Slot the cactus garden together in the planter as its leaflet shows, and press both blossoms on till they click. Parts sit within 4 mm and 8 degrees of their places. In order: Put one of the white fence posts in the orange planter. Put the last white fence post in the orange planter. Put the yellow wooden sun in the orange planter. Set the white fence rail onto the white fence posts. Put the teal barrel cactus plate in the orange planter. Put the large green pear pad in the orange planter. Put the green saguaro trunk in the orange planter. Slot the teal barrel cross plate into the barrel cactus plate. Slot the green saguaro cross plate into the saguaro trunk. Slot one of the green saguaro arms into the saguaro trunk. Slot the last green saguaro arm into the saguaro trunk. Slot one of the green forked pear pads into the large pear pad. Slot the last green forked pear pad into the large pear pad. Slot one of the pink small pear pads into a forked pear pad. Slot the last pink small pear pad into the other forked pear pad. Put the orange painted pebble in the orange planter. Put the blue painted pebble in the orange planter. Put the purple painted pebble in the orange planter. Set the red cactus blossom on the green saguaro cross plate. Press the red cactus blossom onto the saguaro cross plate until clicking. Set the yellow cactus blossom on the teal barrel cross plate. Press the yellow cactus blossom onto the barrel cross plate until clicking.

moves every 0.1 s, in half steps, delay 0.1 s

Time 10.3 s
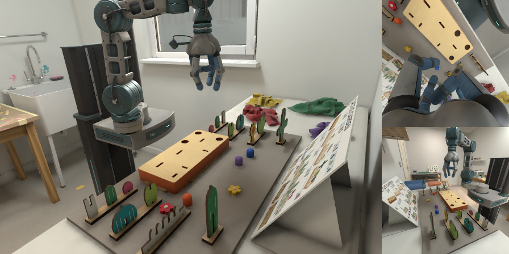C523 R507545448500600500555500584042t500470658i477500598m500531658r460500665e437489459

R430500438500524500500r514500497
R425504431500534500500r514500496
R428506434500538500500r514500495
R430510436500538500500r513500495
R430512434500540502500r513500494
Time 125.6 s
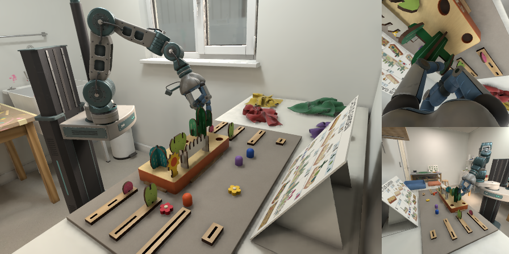C523 R509578474543586471557499582015t500484657i477500596m500518658r516500625e417491491

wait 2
R500484500
R500468500
R500450500
R500440500
R500446500
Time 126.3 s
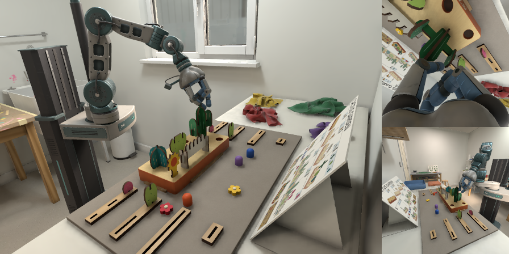C523 R509571474543585471557499582015t500484657i477500596m500518658r516500625e415491491

R500458500
R502478500
hold
R500500500
hold
B500500499
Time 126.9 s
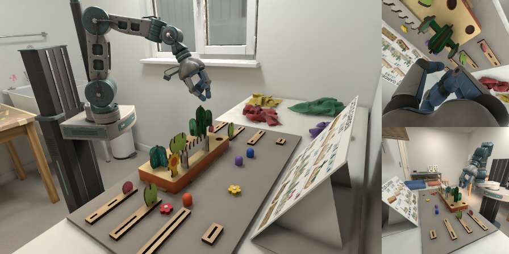C523 R509563474543586471557499582015t500484657i477500596m500518658r516500625e412490491

B505500491
B515500478
B526499465
R503504495 B535499457
B542499449
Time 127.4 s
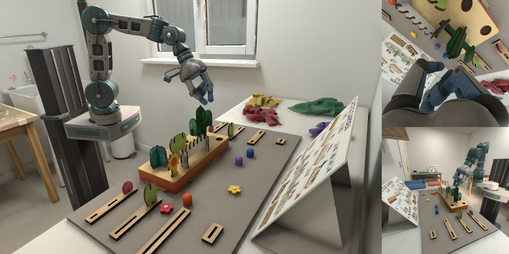C523 R510563458540585467565499576015t500484657i477500596m500518658r516500625e415490486

R500500498 B546498441
B548498435
B548498435
B545498439
B539499445
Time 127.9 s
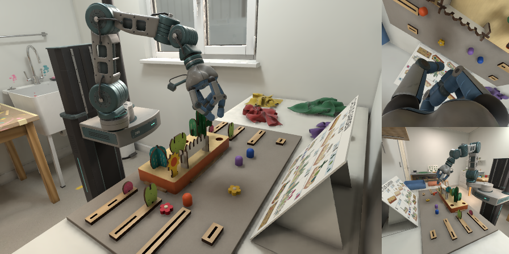C523 R513563416531586458582499558015t500484657i477500596m500518658r516500625e427490467

B532499456
B522500469
B512500484
R501498504
hold
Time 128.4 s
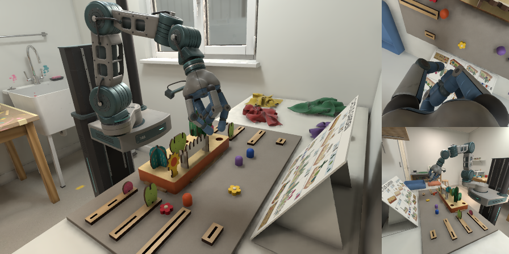C523 R511564395526586455588499547015t500484657i477500596m500518658r516500625e432490454

hold
R500500500
hold
hold
hold
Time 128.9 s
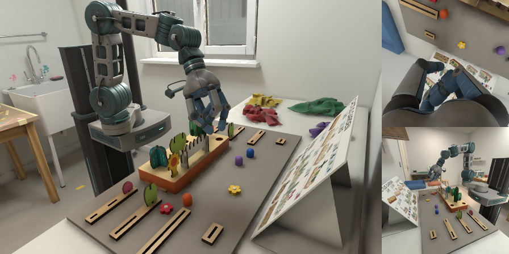C523 R511563396525586455588499547015t500484657i477500596m500518658r516500625e432490454

hold
hold
hold
R485494497502504500500
R468490493504508499500
R450494489510518500500
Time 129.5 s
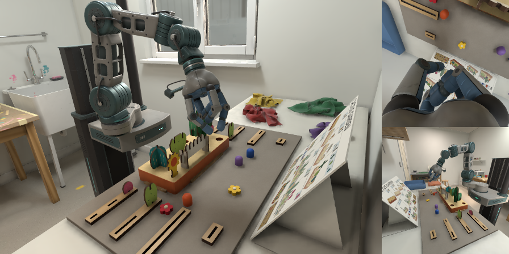C523 R509563395525586455589498546015t500484657i477500596m500518658r516500625e431490454

R444502486515528501500
R443510484516532500500
R443512484518532500500
R444514486518534500500
R448518487518534500500
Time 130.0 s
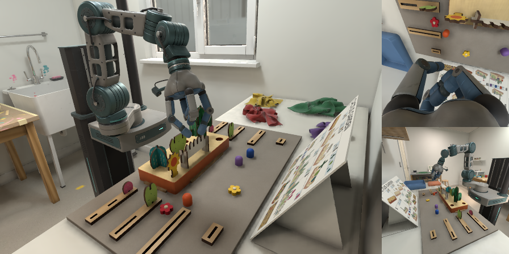C523 R495564392516591461597493524015t500484657i477500596m500518658r516500625e426490454

R450522487518532500500
R447524485518532500500
R447526485516534500500
R452530488516534500500
R455534490518532498500
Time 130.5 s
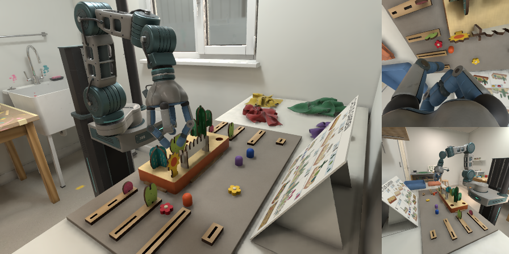C523 R481570389506596473599492492015t500484657i477500596m500518658r516500625e425490452

R456538487518532498500
R458540487518534500500
R465544490518534500500
R470548493518532500500
R474554494516532498500
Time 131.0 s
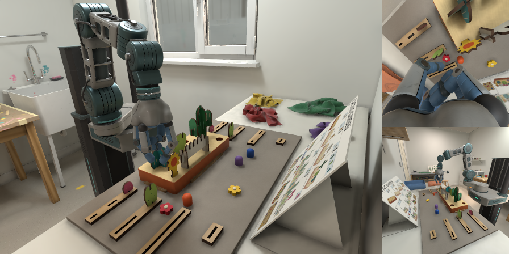C523 R470580386501599489592495461015t500484657i477500596m500518658r516500625e425491446

R480562494514528499500
R487570497510520500500
R493562497506510499500
R498546500502504500500
R500524500
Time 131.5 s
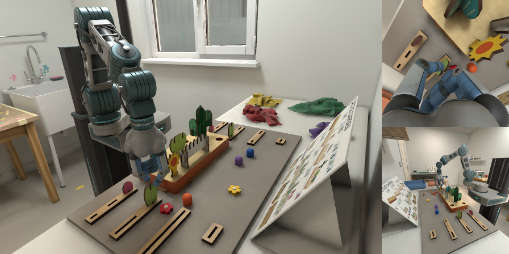C523 R465597385500600500582500442015t500484657i477500596m500518658r516500625e429495436

hold
hold
hold
hold
Rt500507500m500494500
hold
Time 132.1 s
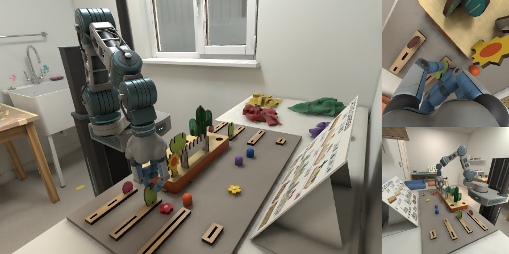C523 R465600385500600500581500442015t500484657i477500596m500518658r516500625e430496435

hold
Rm500495500
Rm500494499
Rm500494500
Rt500502499m500493498
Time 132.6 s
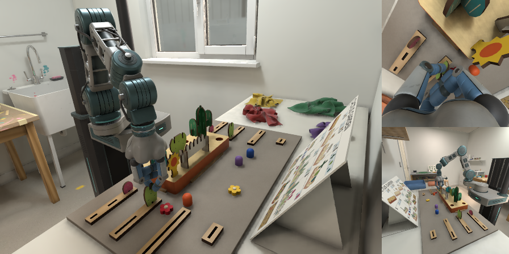C523 R465600385500600500581500442003t500490658i477500596m500512658r516500625e430496435

Rt500503499m500492497
Rt500505498m500491495
Rt500506498m500493496
hold
hold
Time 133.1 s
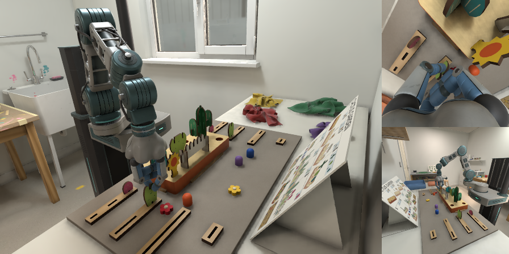C523 R465600385500600500581500442002t500490658i477500596m500510659r516500625e430496435

R500484500
R500466502500498500500
R501450506500488500500
R503442512500478500500
R504444518500470500500
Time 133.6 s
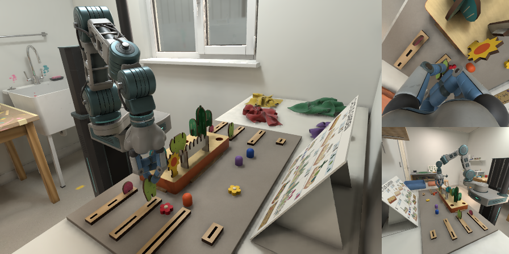C523 R465592386500600500584500446002t500490658i477500596m500511659r516500625e428494438

R505454523500466502500e481494523
R506462527500464502500
R505466530500464500500
R508468533500462500500
R508472535500462502500
